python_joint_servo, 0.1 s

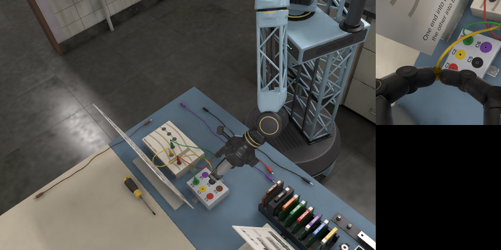R joints -43 46 13 102 92 -45 87, 652 510 169, 69 -8 -72, -60 -64 -49, 4, tips 0 -16 159, 30 105 172, 0 11 161, -30 107 171. Torso joints 577. Base. Camera 816 1086 1157, -12 -63 -77, -93 34 -13
arm.servo_j([-0.757, 0.807, 0.223, 1.787, 1.614, -0.778, 1.513])
arm.gripper.move(0.004)
arm.move_thumb(0.000, -0.016, 0.159)
arm.move_index(0.030, 0.105, 0.172)
arm.move_middle(0.000, 0.011, 0.161)
arm.move_ring(-0.030, 0.107, 0.171)
torso.move(0.577)
base.move(0.000, 0.000, 0.000)

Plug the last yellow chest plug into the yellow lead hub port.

arm.servo_j([-0.782, 0.885, 0.232, 1.618, 1.789, -0.956, 1.284])
arm.gripper.move(0.000)
arm.move_thumb(0.000, -0.002, 0.150)
arm.move_index(0.030, 0.108, 0.171)
arm.move_middle(0.000, -0.010, 0.147)
